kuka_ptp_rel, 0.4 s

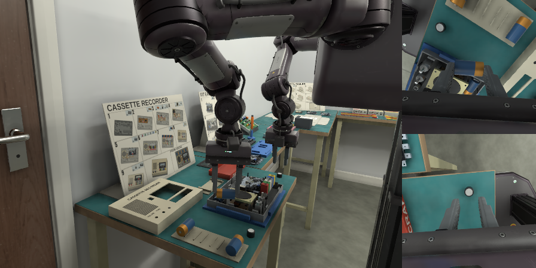R joints 96 43 -140 133 -61 -27 84, 250 -237 851, -1 -18 -98, -100 1 0, 30. L joints 82 46 -110 127 -72 -20 103, 306 156 881, 0 0 -100, 91 41 0, 47. Torso joints 789. Base. Camera 63 758 1183, 46 -86 -24, -88 -48 3

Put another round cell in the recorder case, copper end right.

R: PTP_REL {A1 0.13, A2 0.05, A3 0.02, A4 0.16, A5 -0.11, A6 0.04, A7 0.11}
L: PTP_REL {A1 3.29, A2 -16.32, A3 -0.75, A4 -7.21, A5 0.52, A6 4.62, A7 -32.29}
L: GRIP(37.2)
